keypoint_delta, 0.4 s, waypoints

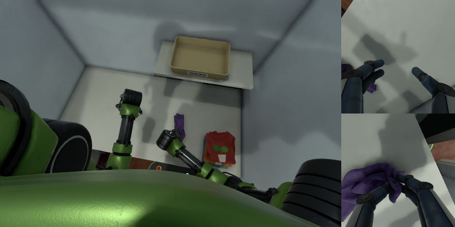R 6 920 192, -8 99 -11, -63 -14 -76, 0, tips 0 -9 145, 12 4 147, -12 3 147. L -204 795 377, 0 100 0, -52 0 85, 56, tips 0 37 146, 12 -36 147, -12 -36 147. Base. Camera 967, 0 92 40, 100 0 0

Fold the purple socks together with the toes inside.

R526484541475492457475480449t500527484i500478487m500478487 L500500500503500496498500504t500501500i500499500m500499500 B500500500
